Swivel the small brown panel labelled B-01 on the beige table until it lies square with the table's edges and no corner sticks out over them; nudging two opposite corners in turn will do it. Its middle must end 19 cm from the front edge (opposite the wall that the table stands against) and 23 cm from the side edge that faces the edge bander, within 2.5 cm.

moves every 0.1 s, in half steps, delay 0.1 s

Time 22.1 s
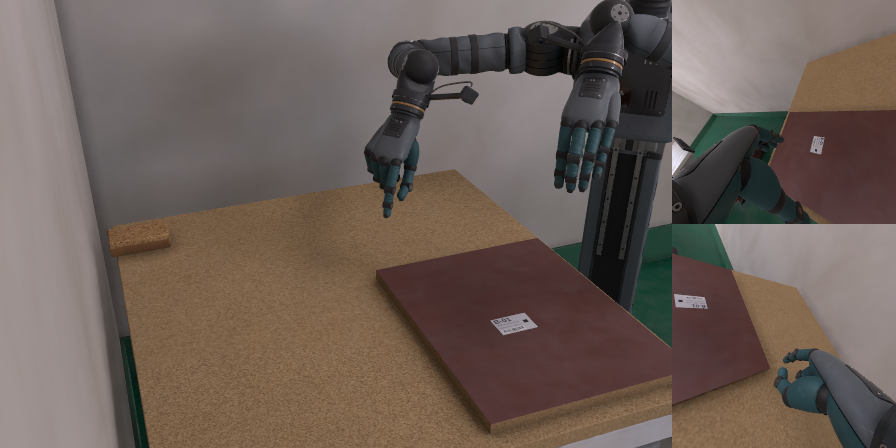C528 R522646544503600504445505417000t532562611i526609622m506538579r490534566l479535558e533610629 L583618508500600500544500590096t515512623i521394624m504394625r487393622l472396602e658593523

Rt486439506i496497502m499557534r499565548l491559544
Rt490463497i498499501m500536508r499554519l492563520
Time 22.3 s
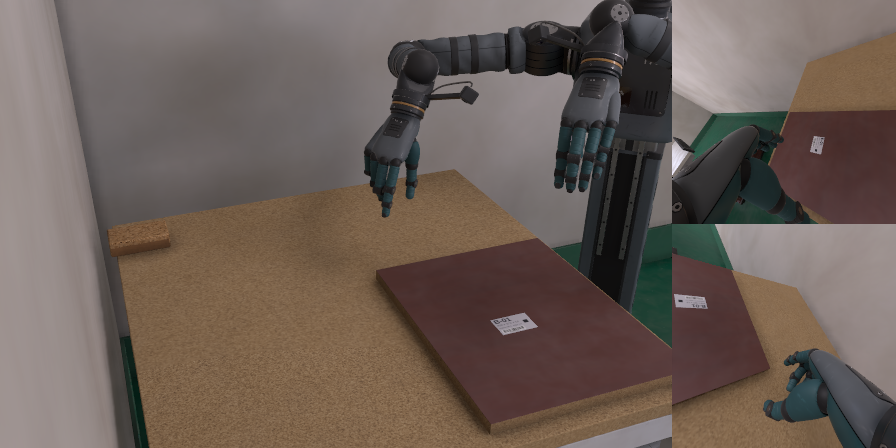C528 R522646544503600504445505417063t523514627i522606624m504578623r491561616l477544597e533610629 L583618508500600500544500590096t515512623i521394624m504394625r487393622l472396602e658593523

Rt495482496m500518500r498525501l497544497
Rt498493498r499514498l500519494
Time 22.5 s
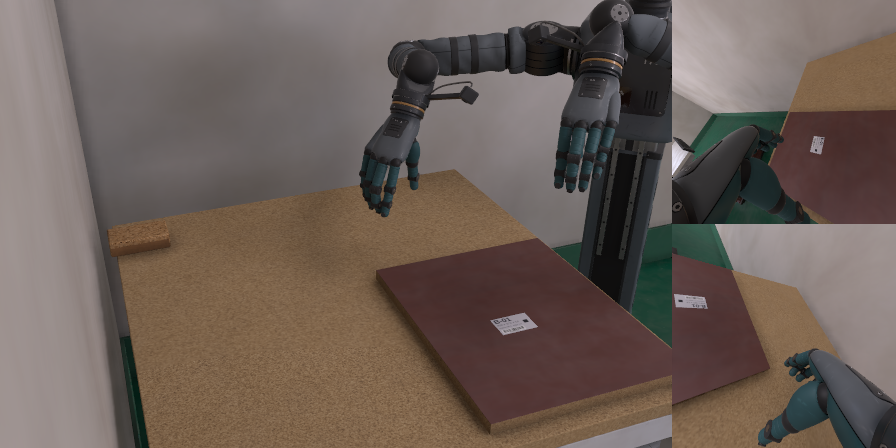C528 R522646544503600504445505417095t516492624i521606624m504598626r488596623l471592607e533610629 L583618508500600500544500590096t515512623i521394624m504394625r487393622l472396602e658593523

hold
Rl500504498
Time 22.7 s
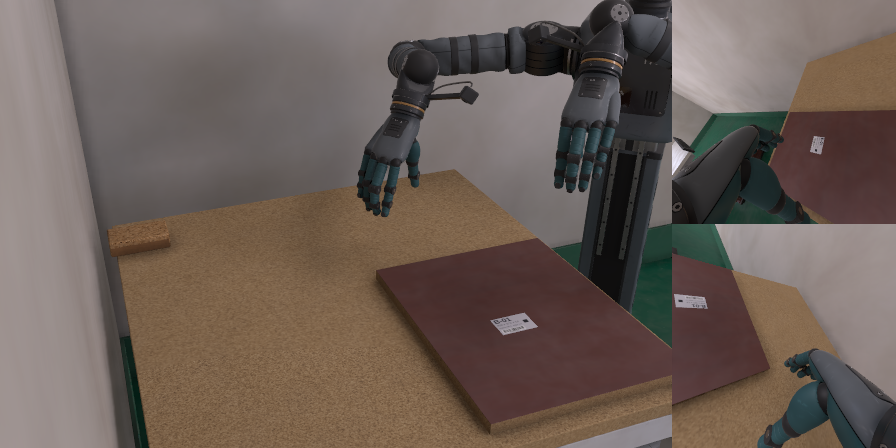C528 R522646544503600504445505417096t515488623i521606624m504605626r488604622l472602603e533610629 L583618508500600500544500590096t515512623i521394624m504394625r487393622l472396602e658593523

hold
hold
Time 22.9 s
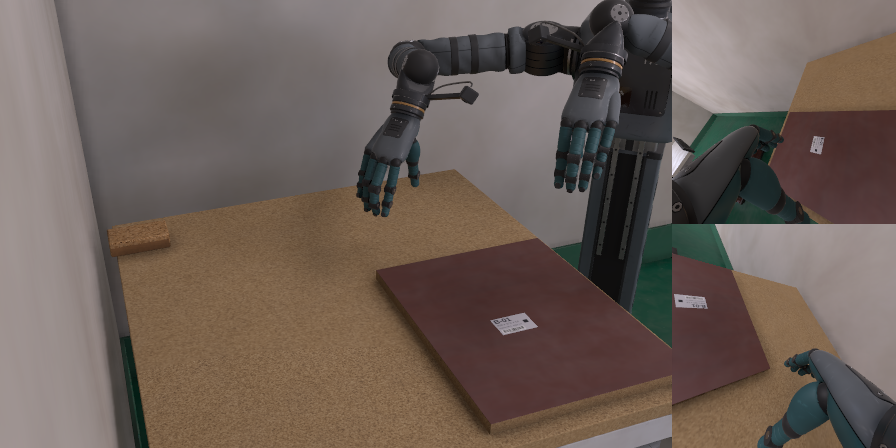C528 R522646544503600504445505417096t515488623i521606624m504606625r488607622l471604602e533610629 L583618508500600500544500590096t515512623i521394624m504394625r487393622l472396602e658593523

hold
hold
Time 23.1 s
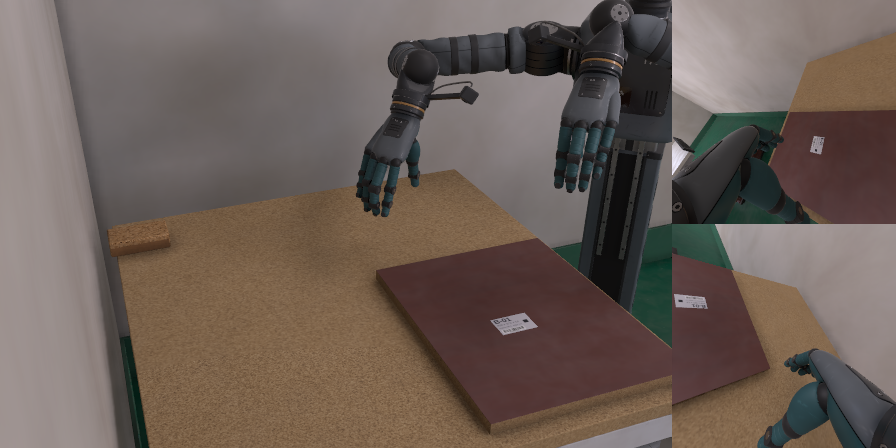C528 R522646544503600504445505417096t515488623i521606624m504606625r488607622l471605602e533610629 L583618508500600500544500590096t515512623i521394624m504394625r487393622l472396602e658593523

hold
hold
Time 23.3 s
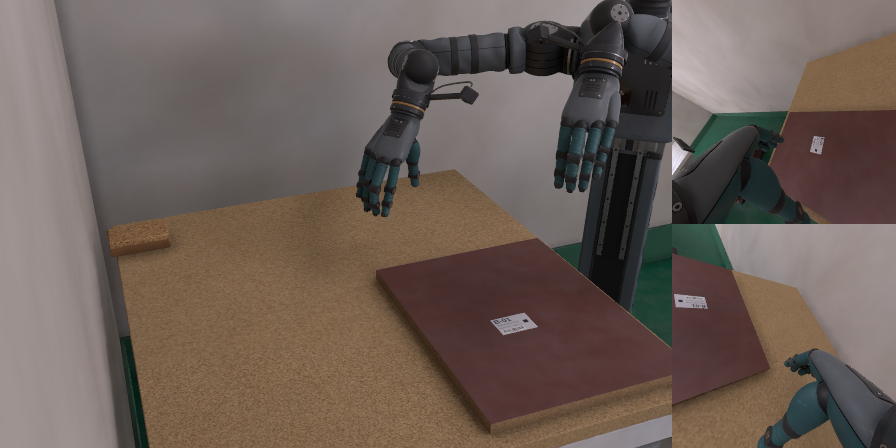C528 R522646544503600504445505417096t515488623i521606624m504606625r488607622l471605602e533610629 L583618508500600500544500590096t515512623i521394624m504394625r487393622l472396602e658593523

hold
hold
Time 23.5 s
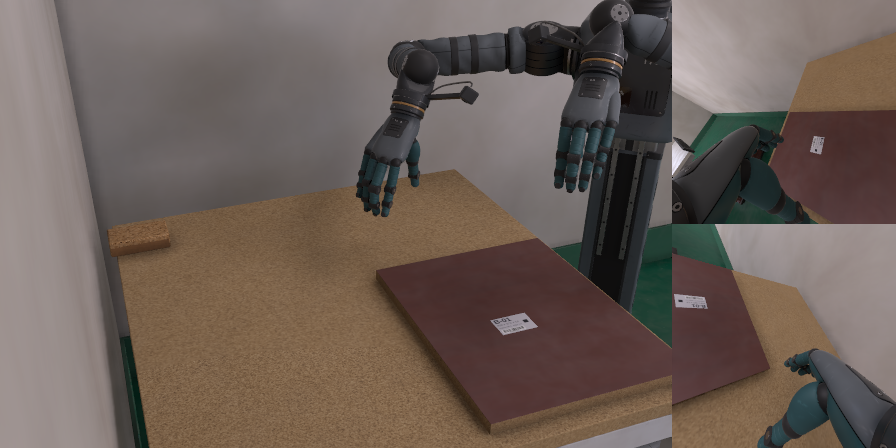C528 R522646544503600504445505417096t515488623i521606624m504606625r488607622l471605602e533610629 L583618508500600500544500590096t515512623i521394624m504394625r487393622l472396602e658593523

done
